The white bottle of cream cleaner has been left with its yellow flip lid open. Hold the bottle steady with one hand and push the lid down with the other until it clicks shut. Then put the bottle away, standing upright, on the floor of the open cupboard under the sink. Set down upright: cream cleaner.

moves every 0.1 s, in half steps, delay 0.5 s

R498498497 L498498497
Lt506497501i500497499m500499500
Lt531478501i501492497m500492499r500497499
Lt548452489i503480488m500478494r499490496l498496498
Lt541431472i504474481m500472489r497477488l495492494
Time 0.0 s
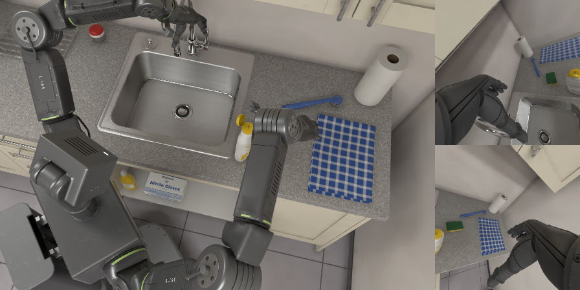C565 R553700349500600500584500553081t513490603i518589604m503590605r489590602l476588586e510669264 L487703429500600500416500446081t513510603i518411604m503411605r489410602l476412586e394677409

Lt508427461i504477481m500476487r496474483l492487489
Lt487449470i502487487m500483487l492488488
Li501496496m500492493r499493494l495495494
Lt490492496i499500500m500499498l498498498
Lt496504504i494520515m500522514r500510508l499501501
Lt493517510i492548522m500561514r502544517l502519510
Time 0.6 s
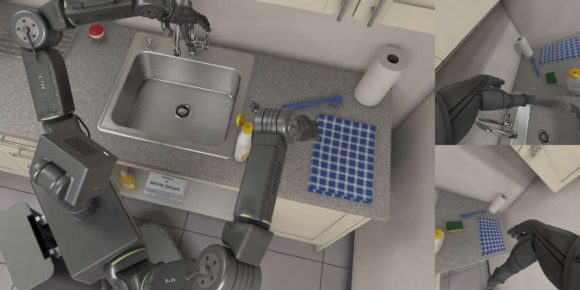C565 R553700349500600500584500554081t513490603i518589604m503590605r489590602l476588586e510669264 L487703429500600500416500446053t567453586i521390592m503384597r487392594l473408583e394677409

Lt486529509i494565515m501581485r505576498l509553506
Lt476536500i498551504m502562461r505569464l513562480
Lt478530494m501527462r503538458l509542464
Lt485519495i501509498m501505482l507514472
Lt492509497i500504499m501501494
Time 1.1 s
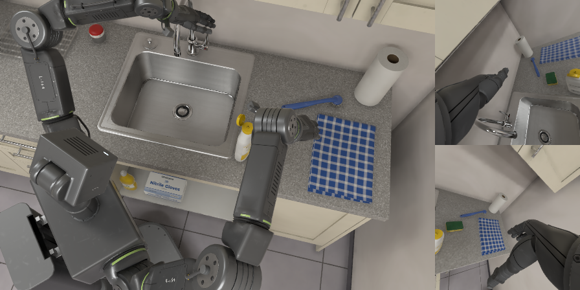C565 R553700349500600500584500554081t513490603i518589604m503590605r489590602l476588586e510669264 L487703429500600500416500446014t548418568i518395596m503388599r486388591l467401577e394677409

Lt496504499i500501500r500500495l501500496
R499502498501502502500 Lt498502499i500501500m500500499l500499497
R499506498504506507500 Li500502500
R497514499509512513500
R496522501515520522500 Li500503499
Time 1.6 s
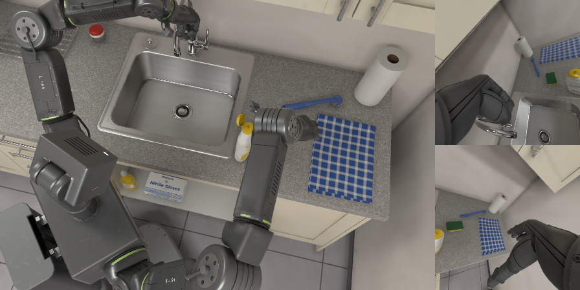C565 R553700349500600500584500554081t513490603i518589604m503590605r489590602l476588586e510669264 L487703429500600500416500446000t521460569i514456605m505463564r491466559l481468554e394677409

R494536502521528531500
R492546503526536543500
R489558505530542552500
R486566507530544559500
R480570509531544564500e533532485
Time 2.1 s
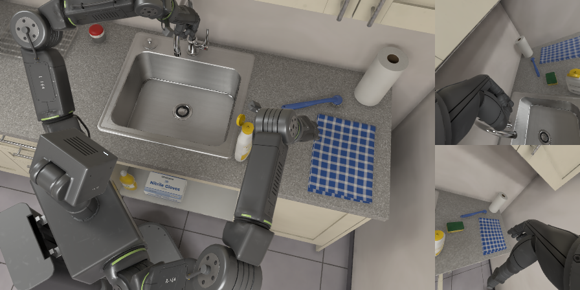C565 R553701349496600503586502550081t513490603i518589604m503590605r489590602l476588586e511670264 L487703429500600500416500446000t518462568i514458605m505463562r491466555l481467550e394677409

R476574511528544566500e541546482
R473574514527542569500e547556480
R470574513526540570500
R468574514524538571500
R464574515522536572500
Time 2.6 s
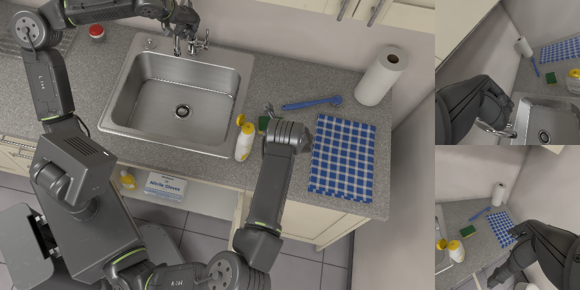C565 R550711351468591526593524529081t513490603i518589604m503590605r489590602l476588586e517675261 L487703429500600500416500446000t518462568i514460604m505463562r491466555l481467550e394677409

R462572516522536575500
R460570515520536576500
R461566514517534575500
R461564514517534575500
R463562513514536575500e527564486
